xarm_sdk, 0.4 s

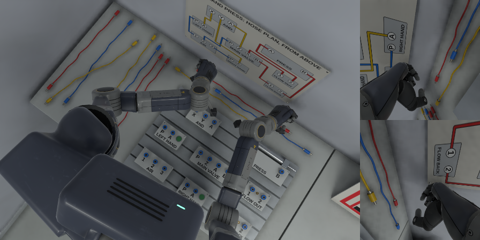R 589 -148 89, 26 -67 -69, 93 37 -1, 13, tips 17 27 107, 18 67 108, 6 44 74, -10 40 67, -21 39 59. L 512 238 76, 6 60 -80, -99 10 1, 13, tips 17 -27 106, 17 -67 108, 6 -43 74, -10 -40 66, -21 -39 60. Base. Camera 146 -5 1237, 15 14 -98, 69 -72 0
right.set_servo_cartesian([589.5, -147.9, 88.9, -179.1, 46.3, 112.6])
right.set_gripper_position(117)
right.move_thumb(17.2, 26.9, 106.9)
right.move_index(17.7, 66.8, 107.8)
right.move_middle(6.0, 43.5, 74.4)
right.move_ring(-10.0, 40.0, 66.5)
right.move_little(-20.9, 39.2, 59.4)
left.set_servo_cartesian([512.4, 238.4, 75.9, 179.4, 37.1, -96.4])
left.set_gripper_position(118)
left.move_thumb(17.0, -27.0, 106.1)
left.move_index(17.2, -67.1, 107.8)
left.move_middle(6.2, -43.5, 74.3)
left.move_ring(-9.8, -40.4, 66.2)
left.move_little(-21.3, -39.2, 59.8)
base.move(0.0, 0.0, 0.0)

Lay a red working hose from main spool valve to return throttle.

right.set_servo_cartesian([611.0, -169.2, 42.6, -180.0, 46.0, 112.2])
right.set_gripper_position(114)
right.move_middle(6.0, 42.9, 74.0)
right.move_ring(-10.1, 40.3, 66.2)
right.move_little(-20.5, 38.6, 59.7)
left.set_servo_cartesian([542.7, 254.2, 40.1, 180.0, 36.9, -96.2])
left.set_gripper_position(119)
left.move_thumb(17.0, -26.8, 106.2)
left.move_index(17.0, -66.8, 107.4)
left.move_middle(6.1, -43.5, 74.4)
left.move_ring(-9.8, -40.4, 65.7)
left.move_little(-21.0, -39.2, 59.8)
base.move(-0.2, 0.0, 0.0)
